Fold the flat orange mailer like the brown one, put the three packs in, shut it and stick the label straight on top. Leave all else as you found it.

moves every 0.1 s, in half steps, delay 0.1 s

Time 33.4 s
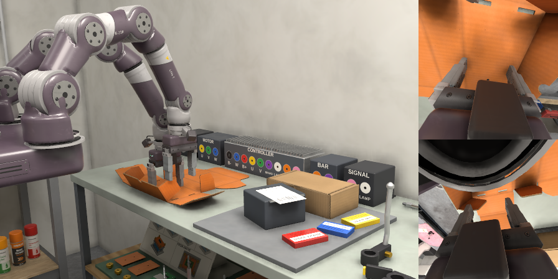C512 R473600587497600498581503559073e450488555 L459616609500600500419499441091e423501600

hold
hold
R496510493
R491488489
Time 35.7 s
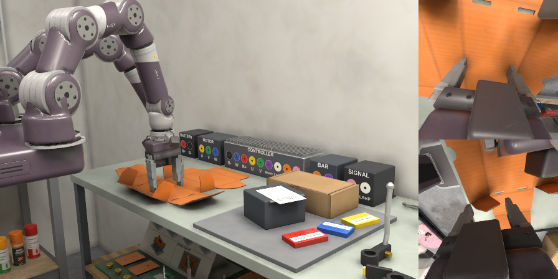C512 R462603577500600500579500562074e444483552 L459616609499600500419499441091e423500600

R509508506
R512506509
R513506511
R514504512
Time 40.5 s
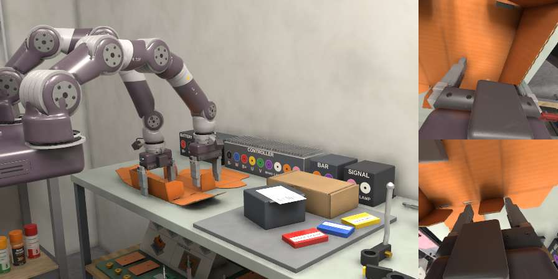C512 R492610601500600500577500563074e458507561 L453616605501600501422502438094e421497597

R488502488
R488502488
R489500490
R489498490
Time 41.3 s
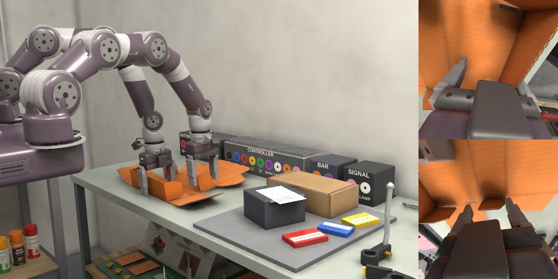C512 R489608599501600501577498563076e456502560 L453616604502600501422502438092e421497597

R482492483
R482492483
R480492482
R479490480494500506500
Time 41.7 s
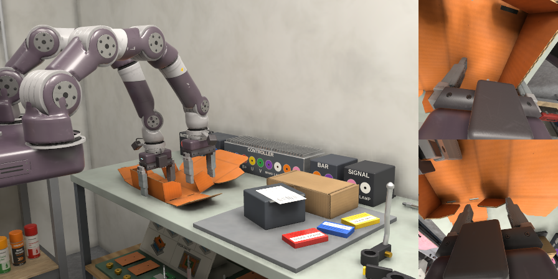C512 R487605597501600501577498563076e455498559 L453616604502600501421502438092e421497597

R476490480494500509500
R475494478492498510500
R474496476490498511500
R474500476490500511500
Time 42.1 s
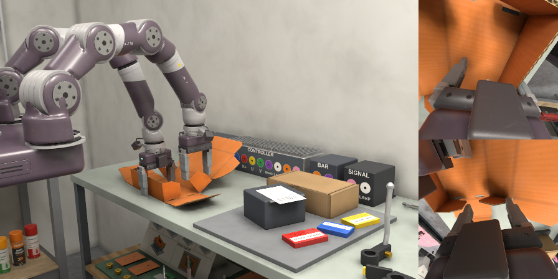C512 R483602594498600499577502564076e454495558 L453616604502600501421502438092e421497597

R473504474490500511500
R474510473
R474516473
R476520475
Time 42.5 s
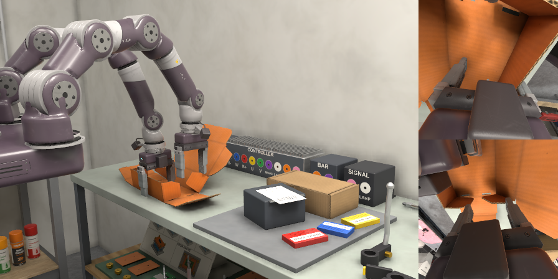C512 R480600592496600498577504564076e452492557 L453616604501600501421502438092e421497597

R476524475
R476528475
R477532474
R483532480
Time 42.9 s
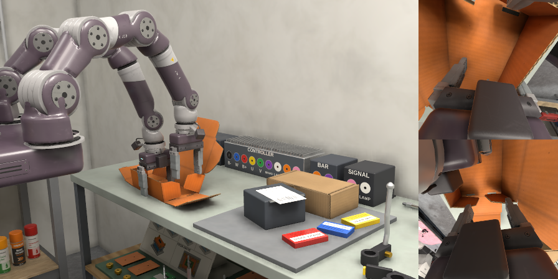C512 R477600589497600498577503564074e451490556 L453616604501600501421502438092e421497597

R491532485491500508500
R495532489497500502500
R497532490502502496500
R497530490499502498500
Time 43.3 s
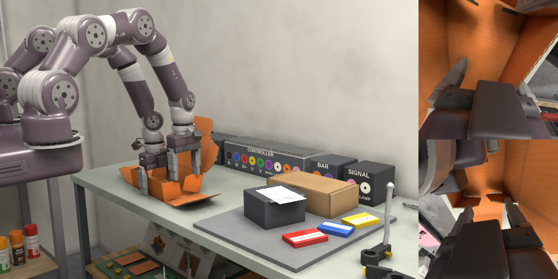C512 R476601589502600502577497564074e450488555 L453616604501600501421502438092e421497597

R497528490
R497526490492500507500
hold
hold
R504500495492504507500
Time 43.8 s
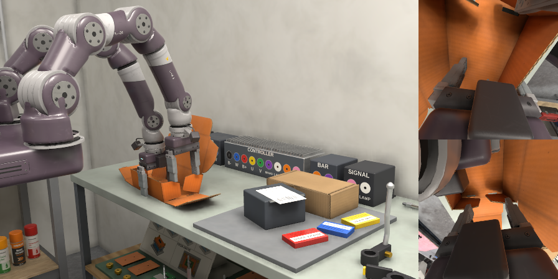C512 R476601589503600503577495564074e449488555 L453616604501600501421502438092e421497597

R513478502492508507500
R533472520494510506500
R545486531497508502500
R545512531498508501500
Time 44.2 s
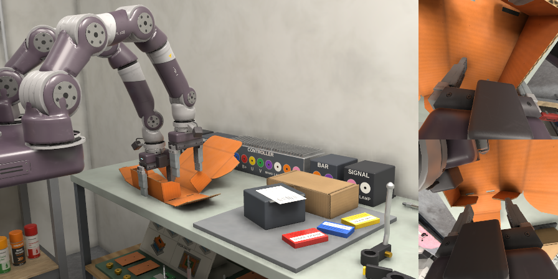C512 R480597591500600500580500560074e452489555 L453616604501600501421502438092e421497597

R536530525500508500500
R520524514
R508510505
hold
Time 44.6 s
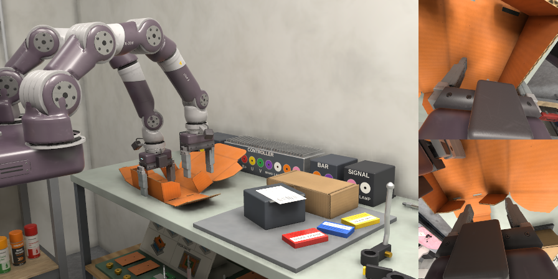C512 R486601595500600500583500556074e455495558 L453616604501600501421502438092e421497597

hold
R506512506
R508522509
R502520503
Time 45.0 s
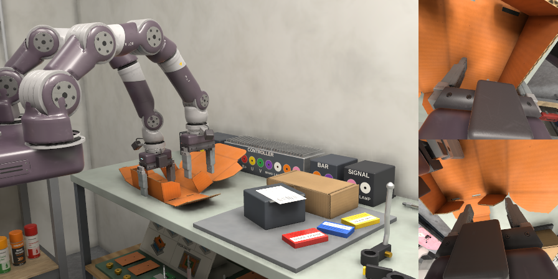C512 R487602596500600500583500556074e455496558 L453616604501600501421502438092e421497597

R495510496
R489506493
R489504493
R490504492
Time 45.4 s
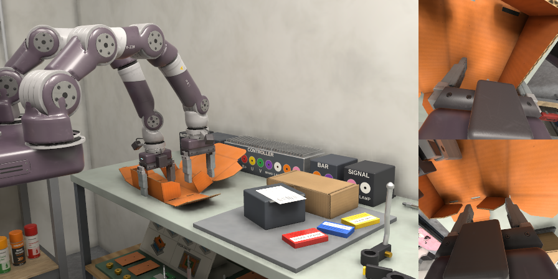C512 R486605596501600501583499556075e455497558 L453616604501600501421502438092e421497597

R490502492
R487498489496500505500
R482494485494500509500
R477494481492500510500
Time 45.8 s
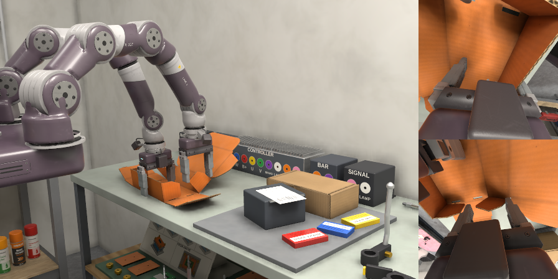C512 R484604594500600500583500556075e454495558 L453616604501600501421502438092e421497597

R476496480492500510500
R473500479492500510500
R473504479494500509500
R473508479494500509500
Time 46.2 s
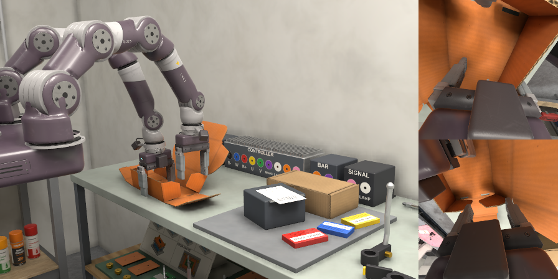C512 R480601592496600497583505556075e453492557 L453616604501600501421502438092e421497597

R473512479
R473516479
R476520480496500505500
R477524481
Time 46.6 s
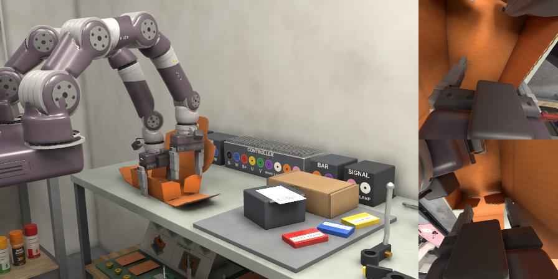C512 R476601589495600497583506556074e451490556 L453616604501600501421502438092e421497597

R478524483
R485524486
hold
R494522494500498500500
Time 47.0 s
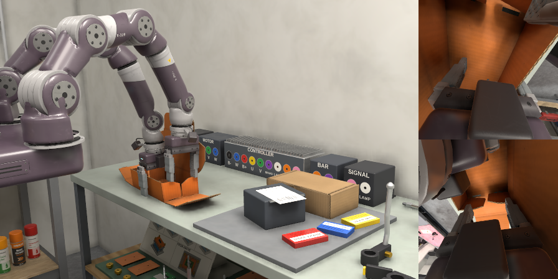C512 R474601587496600498583504556074e450489556 L453616604501600501421502438092e421497597

R494522494504498495500
R493522492502500496500
hold
hold
